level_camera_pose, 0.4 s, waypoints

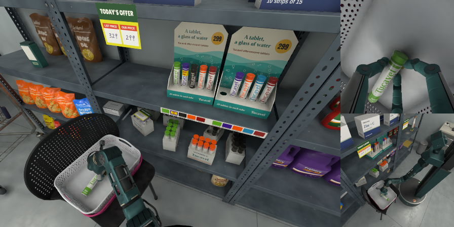R -336 714 351, -19 98 8, 92 21 -34, 32, tips 0 -29 158, 20 11 152, -19 11 153. Base. Head 9 43. Camera 851, 0 68 74, 100 0 0
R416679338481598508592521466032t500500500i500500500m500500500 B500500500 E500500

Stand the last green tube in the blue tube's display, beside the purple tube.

R418656337481598508591521465017t500514496i490494496m509495496
